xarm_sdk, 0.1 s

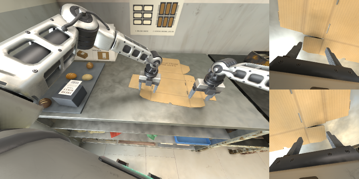R 533 -225 49, 1 -4 -100, 12 -99 4, 82. L 497 73 48, 0 4 -100, 12 -99 -4, 80. Base. Head 19 49. Camera 114 25 478, 62 21 -75, 32 -95 0
right.set_servo_cartesian([532.6, -224.9, 49.2, 177.8, -0.1, 7.0])
right.set_gripper_position(630)
left.set_servo_cartesian([496.8, 73.1, 48.2, -177.8, -0.2, 6.8])
left.set_gripper_position(618)
base.move(0.0, 0.0, 0.0)
head.move(18.9, 48.8)

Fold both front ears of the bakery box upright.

right.set_servo_cartesian([535.5, -243.9, 26.1, 187.1, -0.2, 7.0])
right.set_gripper_position(460)
left.set_servo_cartesian([494.2, 91.1, 25.1, -187.0, -0.1, 6.8])
left.set_gripper_position(464)
head.move(18.9, 48.7)
